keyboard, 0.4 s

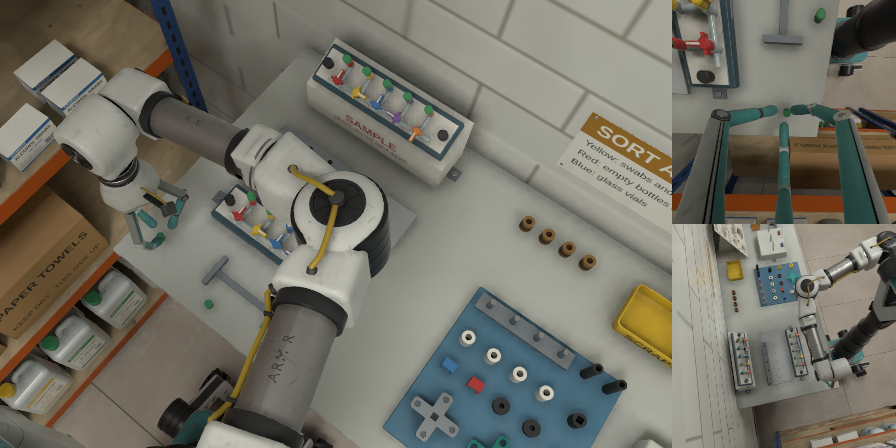R -296 961 388, 3 100 -3, -90 1 -43, 23, tips 0 -18 200, 15 9 200, -16 9 200. Base. Camera 1006, 0 92 38, 100 0 0

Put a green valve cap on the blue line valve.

> a2 f2 e1 x1
